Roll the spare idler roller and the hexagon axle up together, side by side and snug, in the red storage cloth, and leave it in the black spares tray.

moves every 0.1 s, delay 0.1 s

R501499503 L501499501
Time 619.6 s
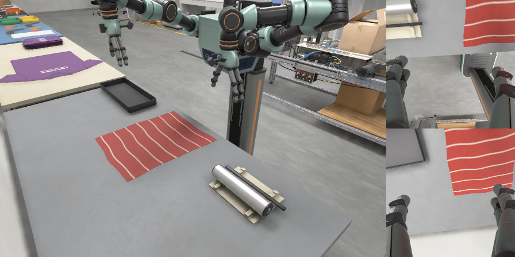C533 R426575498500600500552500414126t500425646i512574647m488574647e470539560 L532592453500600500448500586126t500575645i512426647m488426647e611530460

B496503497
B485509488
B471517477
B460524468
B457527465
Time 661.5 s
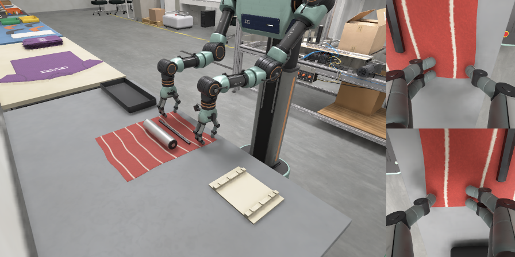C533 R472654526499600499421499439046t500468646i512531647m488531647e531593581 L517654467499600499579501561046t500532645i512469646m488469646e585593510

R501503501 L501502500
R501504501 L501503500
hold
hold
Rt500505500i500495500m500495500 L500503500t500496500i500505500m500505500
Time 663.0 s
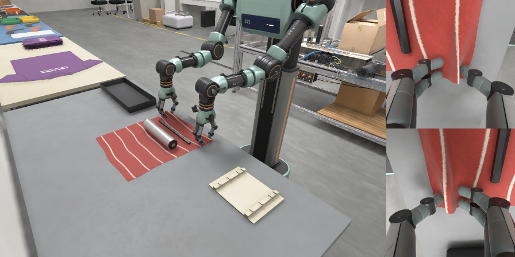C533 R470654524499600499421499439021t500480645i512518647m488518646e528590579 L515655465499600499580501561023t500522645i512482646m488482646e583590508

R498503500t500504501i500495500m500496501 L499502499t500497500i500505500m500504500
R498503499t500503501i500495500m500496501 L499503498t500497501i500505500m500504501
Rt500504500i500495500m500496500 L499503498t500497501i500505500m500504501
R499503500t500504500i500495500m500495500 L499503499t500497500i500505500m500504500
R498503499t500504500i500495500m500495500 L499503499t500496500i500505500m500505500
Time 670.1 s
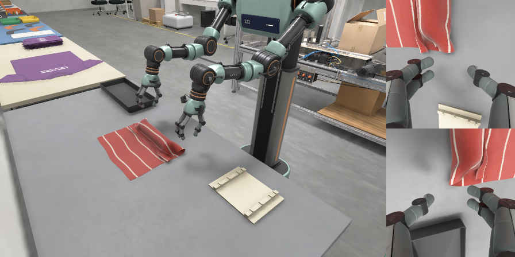C533 R449635514483597485423477441052t500465646i512534647m488534647e519583576 L500636449480597488577523559053t500535646i512466647m488466646e578583499

R525500524511500488500 L529500517509499486500
R515500515507501493500 L518500510505500491500
L507499503
hold
hold
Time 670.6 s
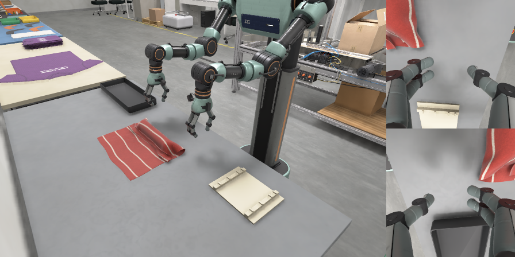C533 R457636522496600497420495440052t500465646i512534647m488534647e519584577 L510636454496600497579505561053t500535646i512466647m488466646e579584500

R501499501 B501500500
B506500500
B514500500
B524500500
B534499500
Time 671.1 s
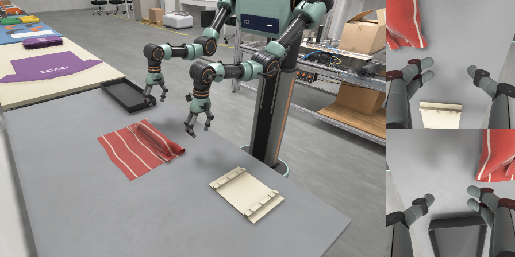C533 R454635519495600497420494440052t500465646i512534647m488534647e515584573 L506636452496600497579505561053t500535646i512466647m488466646e574584496

B542499500
B549499499
L501499501 B554500499
B557500500
B559499500
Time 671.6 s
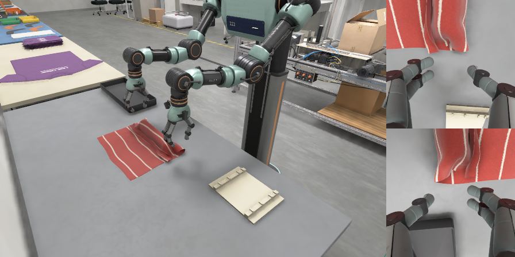C533 R434636505496600497420495440052t500465646i512534647m488534647e499584562 L486636437496600497579505561053t500535646i512466647m488466646e558584484

B559499499
B555499499
B552500500
B547500500
B540500500
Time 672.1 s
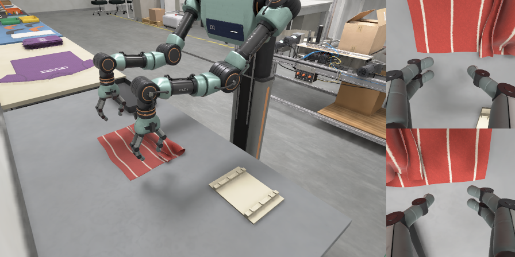C533 R408636486496600497420495440052t500465646i512534647m488534647e471585541 L460637418497600497580505560053t500535646i512466647m488466646e530584463

B534499500
B524499500
B514500499
hold
hold
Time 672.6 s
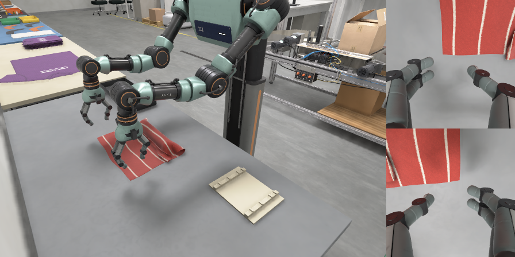C533 R398637479496600497420495440052t500465646i512534647m488534647e462585534 L450637411497600497580504560053t500535646i512466647m488466646e520584457

hold
hold
hold
hold
hold
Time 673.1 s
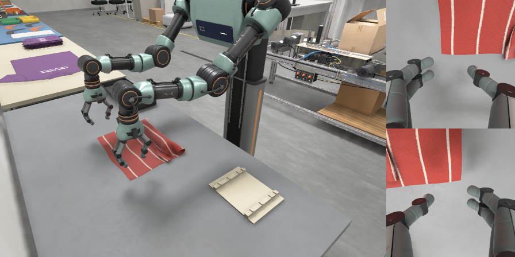C533 R399636479496600497420495440052t500465646i512534647m488534647e462584534 L451636411496600497580505560053t500535646i512466647m488466646e520584457

hold
hold
hold
R506510498501500499500 L501510507501500499500
R511520495501499498500 L501520513
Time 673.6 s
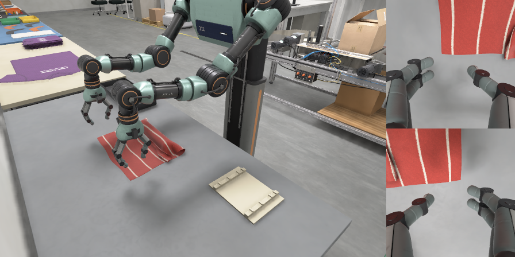C533 R399636479496600497420495440052t500465646i512534647m488534647e462584534 L451637412496600497580505560053t500535646i512466647m488466646e520584457

R514524494501499498500 L501524515501499498500
R514524495501499498500 L501524514501499498500
R510521497 L501520510
R505517499 L501516506
R502514500 L501513502
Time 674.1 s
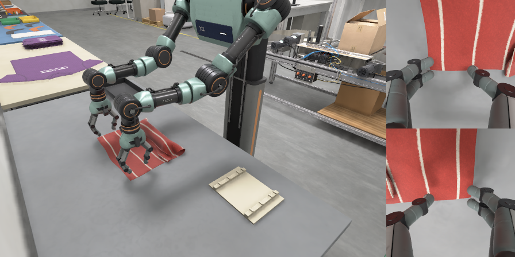C533 R405650477499600499421499439052t500465646i512534647m488534647e463584532 L451650418499600499579501561053t500535646i512466647m488466646e520585460

R501512501 L501512501
R501506501 L501507500
R501501501
hold
hold
hold
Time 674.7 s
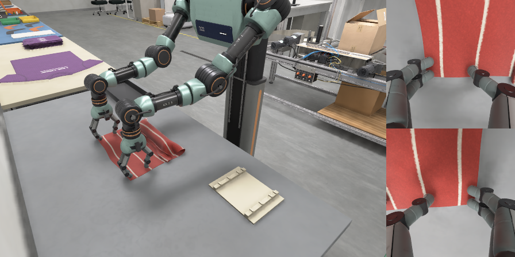C533 R405654477499600499421499439052t500465646i512534647m488534647e463584532 L451654418499600499579501561053t500535646i512466647m488466646e520585459

R501499501
R501500501 L501500501
R501502501 L501502501
R501502501 L501502501
R501502501 L501502500
R501503501 L501503500
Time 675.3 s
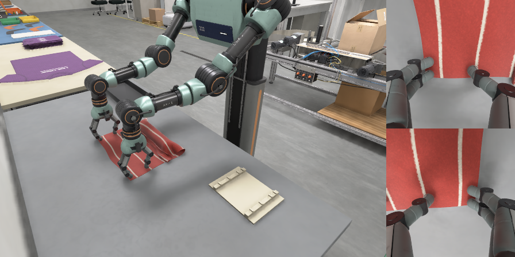C533 R405654477499600499421499439052t500465646i512534647m488534647e463584532 L451654418499600499579501561052t500535646i512466647m488466646e520585459

hold
hold
Rt500505500i500495500m500495500 L502502501t500495500i500505500m500504500
R503503502 L503503502
R504503503i500495500m500495500 L503503502t500495500i500505500m500504500
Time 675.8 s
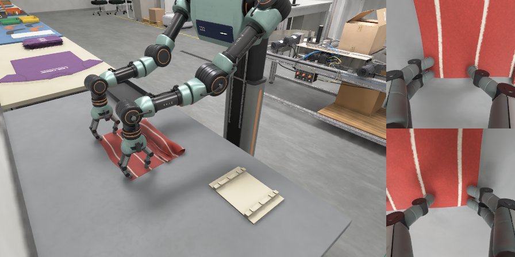C533 R405654477499600499421499439047t500467646i512531647m488532647e462583532 L451654418499600499579501561048t500533645i512468647m488468646e520585459

R504503503t500505500i500495500m500495500 L504503503t500495500i500505500m500504500
R504503503t500505500i500495500m500495500 L504502503t500495500i500505500m500504500
R504503503t500505500i500495500m500495500 L504503502t500495500i500505500m500504500
R504503503t500505500i500495500m500495500 L503503502t500495500i500505500m500504500
R504503503t500505500i500495500m500495500 L504503503i500505500m500504500
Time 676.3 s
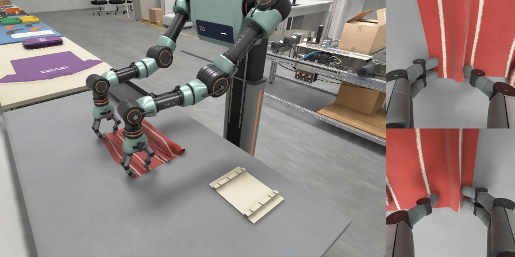C533 R407654478499600499421499439034t500474645i512524646m488525647e464585533 L453654419499600499579501561036t500527645i512475646m488473646e521586460

R504503503t500505500i500495500m500495500 L504502503t500496500i500505500m500504500
R504503503t500504500i500495500m500495500 L504503503t500496500i500505500m500504500
R504503503t500504500i500495500m500495500 L503503502t500496500i500504500m500504500
R504503503t500504500i500495500m500495500 L504503503i500504500m500504500
R504503503t500504500i500496500m500495500 L504502503t500497501i500504501m500504501
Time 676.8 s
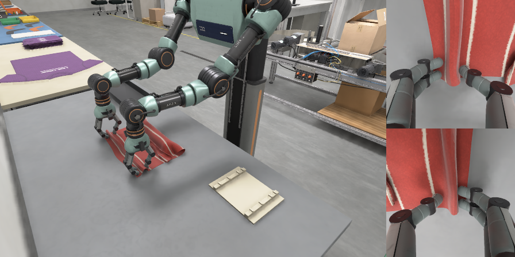C533 R408654479499600499421498439020t500480645i512517646m488518646e466587534 L454655420499600499579502561023t500520645i512481646m488479646e523588462

R504503503t500504500i500496500m500496500 L504503503t500497501i500504501m500504501
R504503504i500496500m500496500 L504503503t500497500i500504500m500504500
R504503504t500503501i500496501m500496501 L504503503t500496500i500505500m500505500
R504503503t500503501i500496501m500496501 L504503503t500496500i500505500m500505500
R504503503t500503501i500496500m500496500 L504503503i500505500m500505500
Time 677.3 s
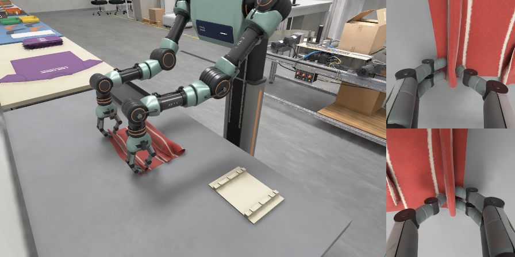C533 R409654480499600499421498439008t500486645i512511647m488511647e468589535 L455654421499600498579502561011t500515645i512487646m488486646e524589463

R504504504t500504500i500495500m500495500 L504503503t500496500i500505500m500505500
R504503504t500504500i500495500m500495500 L504503503i500504500m500505500
R504503503t500504500i500496500m500495500 L504503503t500497501i500504501
Rt500504500i500495500m500495500 Lt500497501i500504501m500504501
Rt500504500i500495500m500495500 Lt500497501i500504501m500504501
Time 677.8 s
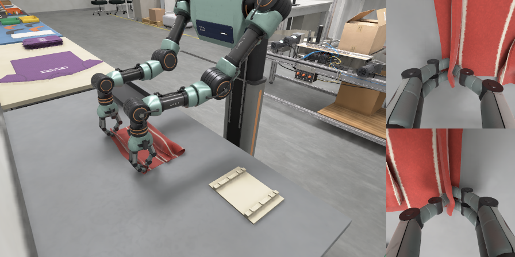C533 R410654480499600499421498439000t500491645i512506647m488505647e469590536 L456654422499600498579502561000t500510645i512494647m488492647e525590464

R502504502t500503500i500495500m500495500 Lt500496500i500505500m500505500
Rt500506497i500495497m500494497 Lt500495500i500505500m500506500
Rt500517491i500486493m500486493 Lt500494498i500505498m500505498
Rt500526484i500479488m500479488 Lt500483491i500514493m500514493
Rt500528484i500478488m500478488 Lt500473484i500522488m500521488
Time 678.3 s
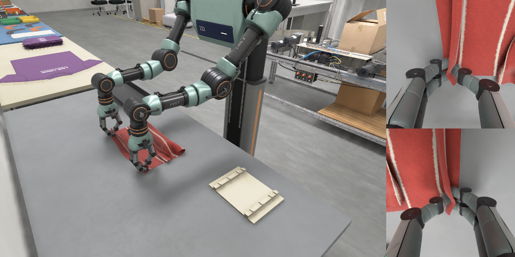C533 R410654480499600499421498439000t500492645i512504647m488504647e469590535 L456654422499600498579502561000t500509646i512496648m488495648e525590464

Rt500527484 Lt500472482i500524487m500523487
Lt500472483
hold
R503500503 L503500502501500500500
R506490505499500498500 L505491505503500501500
R509480506497500497500 L508481508504501502500
R513475509495500497500 L512475510505501504500
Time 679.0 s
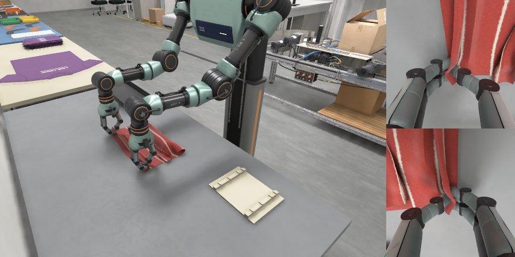C533 R412652481501600497421499439000t500492645i512504646m488503646e470591536 L457652423498600501579501561000t500507646i512497647m488496647e526591465

R518476513494500496500 L516475513506500505500
R521479516493500495500 L521479515507500506500
R523483518492499495500 L524483517507500507500
R525489520492499495500 L525488518506500507500
R525493520494500496500 L525493519505501505500
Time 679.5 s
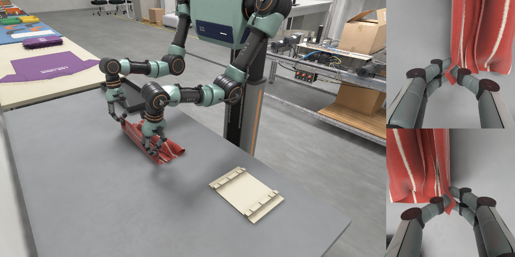C533 R423641489509598483421496439000t500492645i512504646m488503646e480600548 L468641432485598513579504561000t500507646i512497647m488496647e539600471

R525496520495500497500 L525497519504501504500i500522488
R525499519495500498500 L525499519504500504500
R525501519495500498500 L525501518504500504500
R524502519496500498500 L525502518503500504500
R522503518497499498500 L523503517503500503500
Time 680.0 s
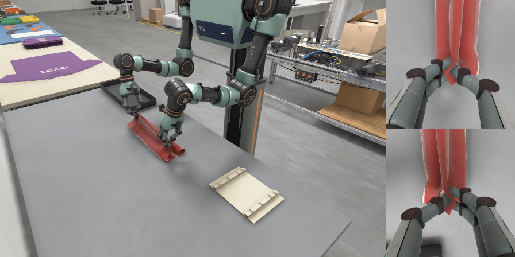C533 R436640500512596474421494439000t500492645i512504646m488503646e491606560 L481640442478596519579506561000t500507646i512497647m488496647e554606478

R520505516498499498500 L520505515
R518507514 L518508513
R516508512500500499500 L516509512501501499500
R516509512 L516509512
R515511511501500499500 L515510511501500499500
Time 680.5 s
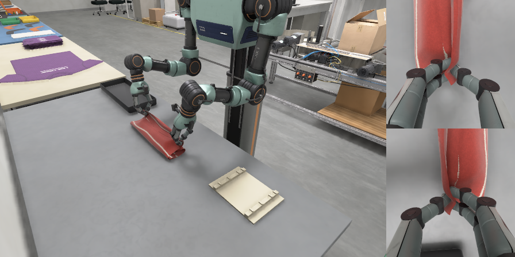C533 R445643506515595473421494439000t500492645i512504646m488503646e498607567 L490644449477595522580505560000t500507646i512497647m488496647e562607484

R512511509501500499500 L512511509
R509512507501500498500 L508511507501500499500
R506512505 L506512505501500498500
R504512503501500499500 L504512503
R503512503501500499500 L503512502501500499500
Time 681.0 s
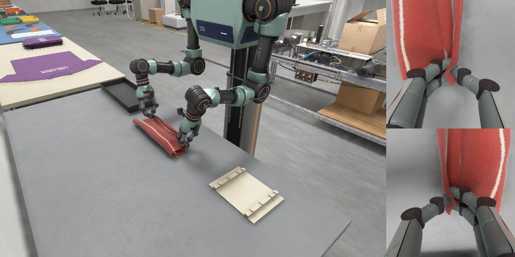C533 R450650510517595474421497439000t500492645i512504646m488503646e503607571 L494650452479595523579502561000t500507646i512497647m488496647e568607488

R503510502501500499500 L503510502501500499500
R502505502
L502501501
hold
hold
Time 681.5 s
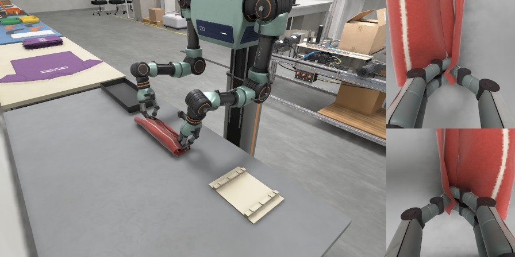C533 R451653511518595475421499439000t500492645i512504646m488503646e504607572 L495653453480595524579501561000t500507646i512497647m488496647e568607488

hold
hold
R503501502t500524486i500481490m500482490 L503501502t500475485i500519489m500519489
R506501504t500505496i500500498m500501498 L506501504t500495495i500500497m500500497
R508500506t500477501i500522501m500521501 L509501507t500523501i500473501m500479501
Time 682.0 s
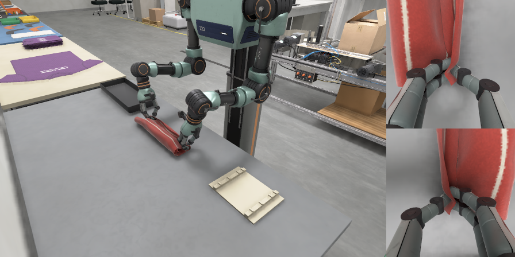C533 R451653511518595475421499439000t500492645i512504646m488503646e504607572 L496653453480595524579501561000t500507646i512497647m488496647e569607488

R510500508t500467501i500536501m500535501 L510501508t500533501i500466501m500464501
R511499508t500468502i500534501m500536501 L510500508t500532502i500469501m500464501
R510499507t500479499i500524499m500536498 L510499508t500521499i500477499m500464498
R508498506t500490499i500511499m500528496 L508498507i500487499m500472497
R507493506m500520496 L507494505i500493499m500481496
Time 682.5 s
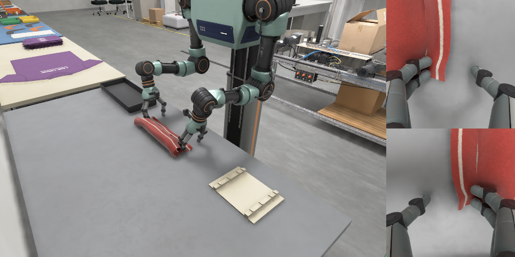C533 R456653515518595475421499439068t500457646i512541647m488545646e509607575 L501653457480595524579501561068t500542646i512460647m488455646e573607492

R504481507497500499500m500499500 L507484502501500502500m500501500
R499471506495500498500m500491502 L506476498503500504500m500509502
R493467499494500497500m500489503 L504472495503500505500m500511502
R488469487493500496500 L500473491503500505500
R482479471494500495500 L490478483505501504500
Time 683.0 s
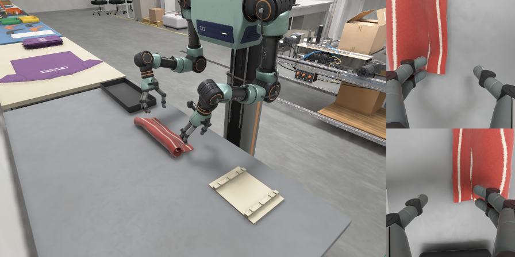C533 R455641516521593468421497439073t500455645i512543647m488546646e505607581 L503643456475593527579504561073t500545645i512456646m488454646e578607489

R478489458495500494500m500498500 L479483475506501503500
R477494451496500494500 L472490470506500502500
R476495450496500495500 L469494469506500502500
R476495452496500495500 L469495470506500502500
R477494453496500495500 L470495471506500502500
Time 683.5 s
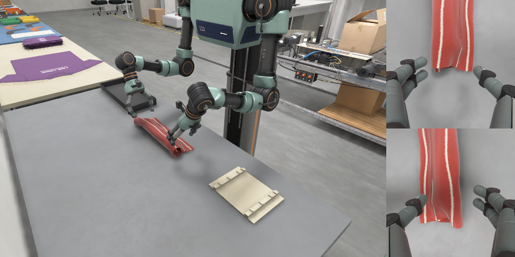C533 R442636489531586461421501439072t500455645i512543647m488544647e485605559 L488636440471588538580500561073t500545645i512456646m488455646e568605463

R477494453496500495500 L470495470505500502500
R479495452496500495500 L469495470505499502500
R485497452497500495500 L469495470505499502500
R494499453497501496500 L470495469505500502500
R504501456497501496500 L476498468506500502500
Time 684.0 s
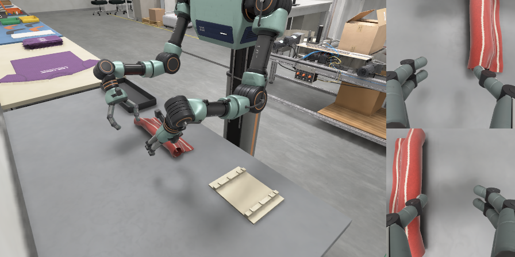C533 R433634465540581457422505438072t500455645i512543647m488544647e472595544 L473634425468583546579496561073t500545645i512456646m488455646e554599450

R511502460498501496500 L483501468506500502500
R513503461498501497500 L489503468506500501500
R512503464499501497500 L494504469505500500500
R508502476499501498500 L498503479503500500500
R504499491
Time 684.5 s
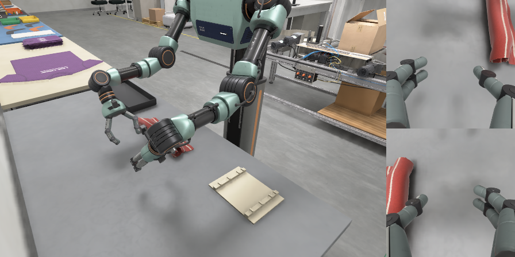C533 R439636443545577454421510439072t500455645i512543647m488544647e467583528 L465636407467576556580491559073t500545645i512456646m488455646e538582433

R501499501 L501499501500499500500
hold
hold
R500499501
hold
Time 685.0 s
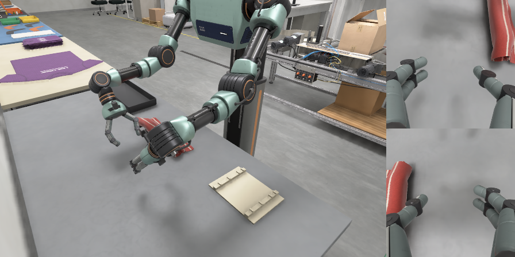C533 R439636443545576453421509439072t500455645i512543647m488544647e467583528 L465636407467576556580491560073t500545645i512456646m488455646e539582433

hold
R500498502 L500499502
hold
R500499501
L501499502
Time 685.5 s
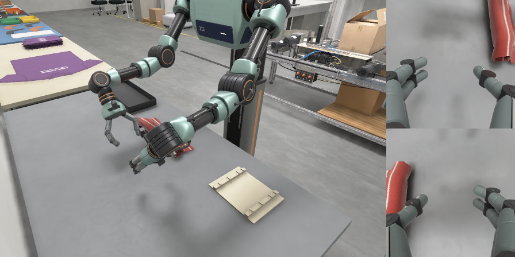C533 R438636442545576453421509439072t500455645i512543647m488544647e467583528 L465636407467576556579491560073t500545645i512456646m488455646e538582433

hold
B499499500
B493493500
B483483500
B473473501
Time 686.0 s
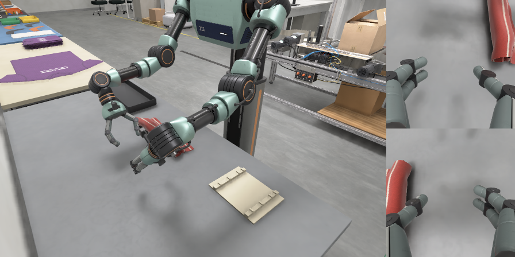C533 R439636444545577454421510440072t500455645i512543647m488544647e467583529 L465637409467576556579490560073t500545645i512456646m488455646e539582435

B465464501
B460459501
B457456501
B458457501
B463462501
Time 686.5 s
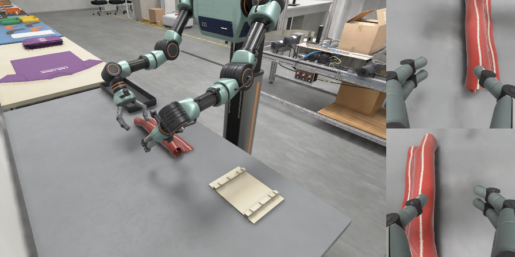C533 R443636474545576453421509439072t500455645i512543647m488544647e471583556 L470636439467576556579491560073t500545645i512456646m488455646e543583461

B469469501
B477477501
B487487501
hold
hold
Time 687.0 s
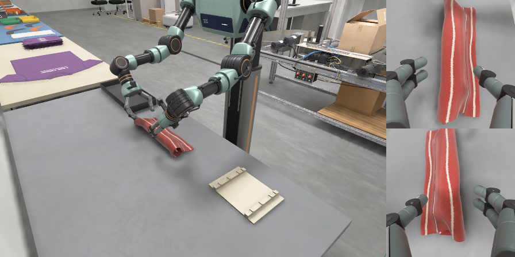C533 R445635492545576453421509439072t500455645i512543647m488544647e473582576 L472635457466576555579491561073t500545645i512456646m488455646e545582482

hold
hold
hold
hold
hold
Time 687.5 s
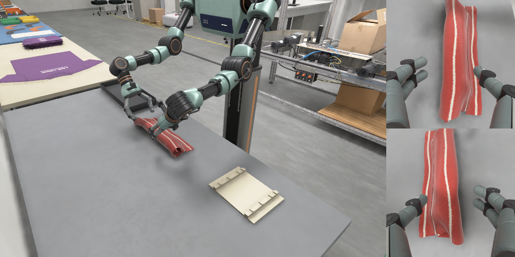C533 R445636490545576454421509439072t500455645i512543647m488544647e473583576 L472636456466576556579491561073t500545645i512456646m488455646e546583482

hold
hold
hold
R505509503 L505508503
R509519503 L510518504499499500500
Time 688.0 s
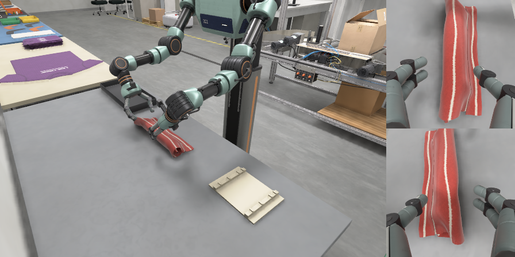C533 R446637490545576454421509439072t500455645i512543647m488544647e473583576 L473637456466576556579491561073t500545645i512456646m488455646e546583482

R509522502 L510522503
R506519502499500501500 L506519502499500501500
R503517502 L502516502499500501500
R501516502499500501500 L501515502
R500514502 L501514502
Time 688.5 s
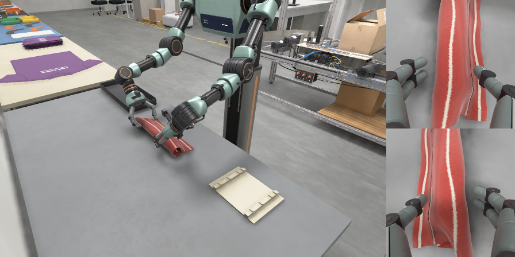C533 R448648491544576453421508439072t500455645i512543647m488544647e473583577 L475648456465576555579492561073t500545645i512456646m488455646e547584483

R501513502 L501513502499500501500
R501507501 L501507502
hold
L501499501
hold
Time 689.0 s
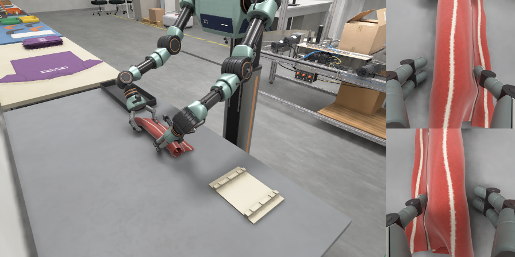C533 R448652491544576453421507439072t500455645i512543647m488544646e472582576 L475652456465576554579493561073t500545645i512456646m488455646e546583483

R501500502500500500500
Rt500504500i500496500m500496500 Lt500496500i500504500m500505500
R502499503t500512500i500488500m500488500 L501499502t500489500i500512500m500513500
Rt500512500i500488500 Lt500489500i500512500
R503499503t500512500i500488500m500488500 L502499503t500488500i500512500m500512500
R503499502t500512500i500489500m500488500 L502498503t500488500i500511500m500511500
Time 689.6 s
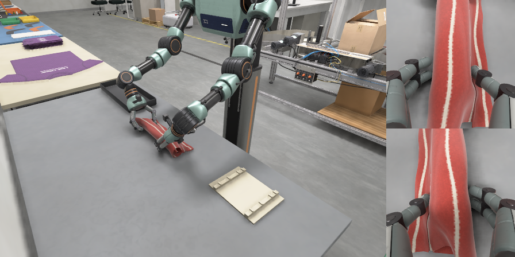C533 R449652491544576453421507439052t500465646i512533647m488534646e473583577 L476652457465576554579493561052t500536645i512466646m488466646e546584483

R502499502t500508499i500494499m500494500 L502499502t500494499i500504499m500504500
Rt500520494i500483496m500487497 L502499502t500483496i500514497m500512498
Rt500530489i500475493m500479494 Lt500472490i500523494m500521494
Rt500531488i500474492m500478493 Lt500470489i500525493m500523493
Rt500530489
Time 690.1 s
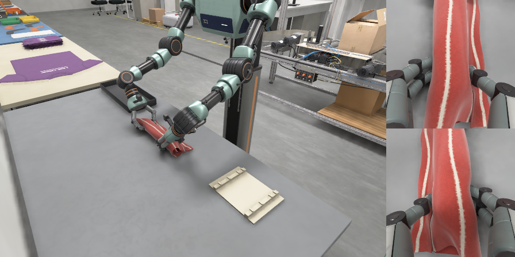C533 R449652491544576453421507439046t500468646i512532647m488530647e473584577 L476652457465576554579493561046t500532646i512467647m488470646e547585483

hold
Lm500521494
R501497502 L500497501
R500490501 L499489500
R499483500 L498482499
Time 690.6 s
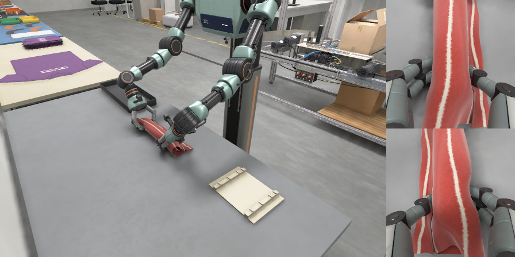C533 R449652491544576453421507439044t500470645i512533647m488529646e474584577 L476652457465576554579493561044t500531645i512468646m488472646e547585483

R499485500 L499485500
hold
hold
hold
Li500525493m500519494
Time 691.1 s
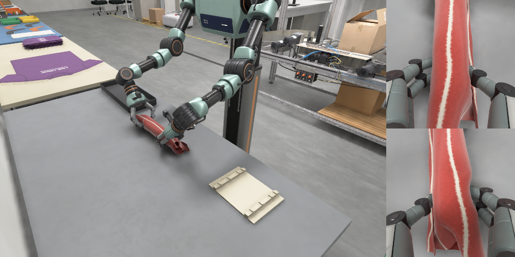C533 R449648491544576453421507439044t500470645i512533647m488529647e475585577 L476648457465576554579493561042t500530645i512468646m488474646e548585484

hold
hold
R497486505 L497486504
R493474509 L493474508
R488468514499499501500 L487467513499500501500
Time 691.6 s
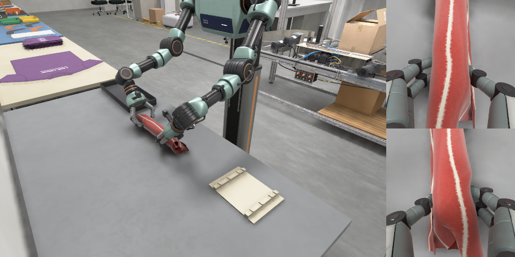C533 R448645491544576453421507439044t500470645i512533647m488529647e475586578 L475645457465576554579493561042t500530645i512467646m488474646e549586485

R484467519499499502500 L484466518
R480466522499500502500 L480466522499500502500
R479470525499500501500 L479470525498500502500
R476477531498499501500 L476476530
R473483537 L473482536499501501500
